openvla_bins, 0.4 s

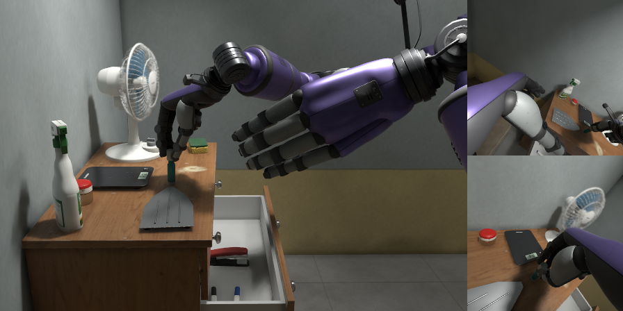R -184 -13 1396, -20 94 26, -65 -33 69, 11, tips 27 64 217, 43 101 220, 11 102 219, -17 76 97, -39 74 88. L 99 -64 914, -45 23 86, 79 -34 50, 168, tips 26 18 216, 37 -182 218, 7 -183 219, -22 -184 213, -49 -181 180. Camera 858, 1 -95 -32

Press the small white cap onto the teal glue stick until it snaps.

128 130 130 128 128 128 0 129 127 129 128 129 128 128 128 128 128 128 128 128 128 128 128 128 128 128 128 128 255 128 128 128 128 128 128 128 128 128 128 128 128 128 128 128
